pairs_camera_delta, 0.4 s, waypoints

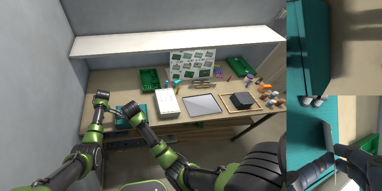R -77 106 873, -11 -15 98, -10 -98 -16, 0, tips 0 -6 144, 12 6 146, -12 6 146. L -229 148 972, 34 57 74, -94 19 28, 126, tips 0 75 145, 12 -74 147, -12 -74 146. Base. Head -8 52. Camera 1714, 0 -61 -79

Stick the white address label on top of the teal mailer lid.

R: position x=+0 y=-12 z=-14 rotation rx=+10.5 ry=-0.5 rz=+1.6 thumb thumb_x=+0 thumb_y=+13 thumb_z=-6 index index_x=+0 index_y=-10 index_z=-5 middle middle_x=+0 middle_y=-11 middle_z=-5 | L: position x=-2 y=-3 z=-6 rotation rx=-0.5 ry=-1.9 rz=+0.8 grip=-8 thumb thumb_x=+0 thumb_y=+0 thumb_z=+0 index index_x=+0 index_y=+12 index_z=+4 middle middle_x=+0 middle_y=+17 middle_z=+5 | base forward=+0 left=+0 turn_left=+0.0
